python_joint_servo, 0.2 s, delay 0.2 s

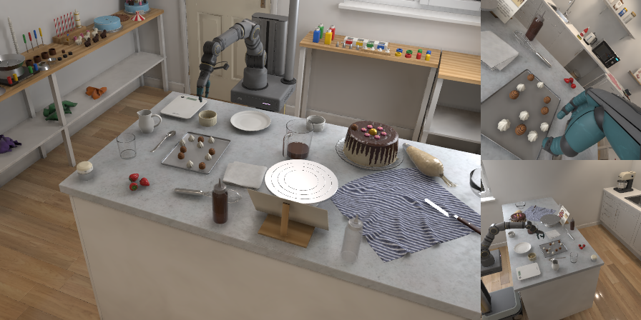R joints -12 31 -25 67 18 48 -9, 634 -28 209, -1 0 -100, 100 -8 -1, 22, tips 12 16 105, 12 63 105, 5 36 62. Torso joints 576. Base. Camera 2301 829 1162, -76 -31 -57, -38 92 1
arm.servo_j([-0.203, 0.541, -0.428, 1.171, 0.310, 0.840, -0.150])
arm.gripper.move(0.022)
arm.move_thumb(0.012, 0.016, 0.105)
arm.move_index(0.012, 0.063, 0.105)
arm.move_middle(0.005, 0.036, 0.062)
torso.move(0.576)
base.move(0.000, 0.000, 0.000)

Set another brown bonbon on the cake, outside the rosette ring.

arm.servo_j([-0.193, 0.790, -0.425, 1.117, 0.336, 0.649, -0.034])
arm.move_thumb(0.013, 0.015, 0.105)
arm.move_index(0.012, 0.064, 0.105)
arm.move_middle(0.005, 0.037, 0.062)
